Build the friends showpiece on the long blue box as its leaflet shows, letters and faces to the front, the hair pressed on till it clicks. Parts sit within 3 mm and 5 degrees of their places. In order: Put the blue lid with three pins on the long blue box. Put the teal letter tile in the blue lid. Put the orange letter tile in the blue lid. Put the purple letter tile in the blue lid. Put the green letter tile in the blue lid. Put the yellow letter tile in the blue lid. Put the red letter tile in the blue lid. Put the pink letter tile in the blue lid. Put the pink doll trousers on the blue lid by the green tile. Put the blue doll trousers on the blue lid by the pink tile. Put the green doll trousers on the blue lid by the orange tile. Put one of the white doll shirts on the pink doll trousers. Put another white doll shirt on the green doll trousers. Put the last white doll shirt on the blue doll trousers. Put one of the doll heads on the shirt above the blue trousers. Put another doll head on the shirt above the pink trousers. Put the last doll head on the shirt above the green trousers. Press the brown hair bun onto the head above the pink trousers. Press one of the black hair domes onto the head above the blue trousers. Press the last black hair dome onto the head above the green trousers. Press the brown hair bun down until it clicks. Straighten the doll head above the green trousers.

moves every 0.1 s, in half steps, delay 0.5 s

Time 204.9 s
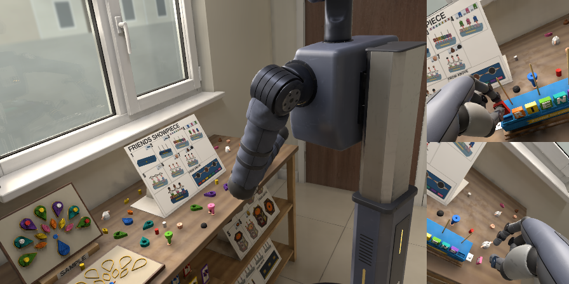C522 R556629612499600500420500560000t516545622i521576625m506536572r491533568l480534562e657582604 L527659576493596529590518460000t518447619i521431626m505464572r491467568l481467563e514632482

L500506498496490502500
L502508498496490502500
L502506500
L498504500
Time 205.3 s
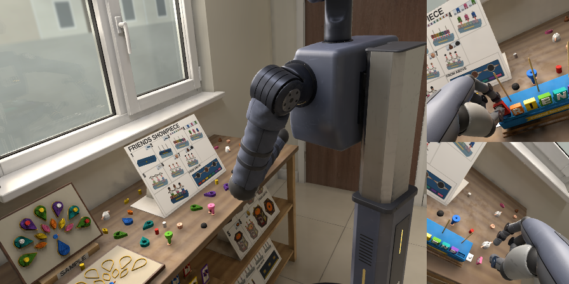C522 R556629612499600500420500560000t516545622i521576625m506536572r491533568l480534562e657582604 L527661576493596529590518460000t518447619i521431626m505464572r491467568l481467563e514632481

L496502498
L500504498499498510500
L506508500499496524500
L512512503498498534500
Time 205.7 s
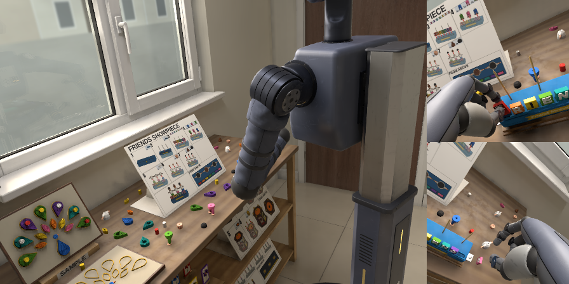C522 R556629612500600500420500560000t516545622i521576625m506536572r491533568l480534562e657582604 L527662575491596526591518464000t518447619i521431626m505464572r491467568l481467563e516632483

L512514501498498536500
L508510500499500524500e511496519
L502504500499500510500e499498510
hold
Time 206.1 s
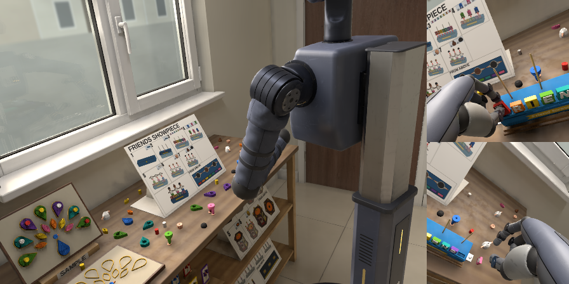C522 R556629612500600500420500560000t516545622i521576625m506536572r491533568l480534562e657582604 L527663575488596526591521465000t518447619i521431626m505464572r491467568l481467563e517633483

hold
L500502500t499504502i500496500
Lt498507503i500491500
Lt498510505
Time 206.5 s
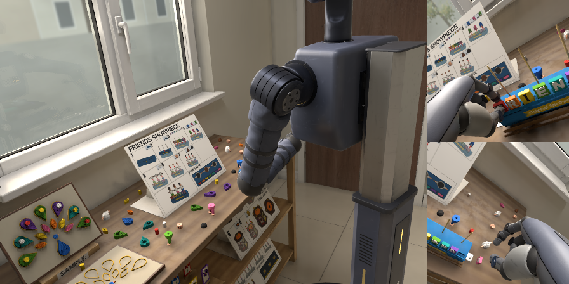C522 R556629612499600500420500560000t516545622i521576625m506536572r491533568l480534562e657582604 L528665575467591524585540466000t518447618i521431626m505464572r491467568l481467563e521632487

Lt498508503i500492499
Lt500502501i500499500
Li500501500
Li499503500
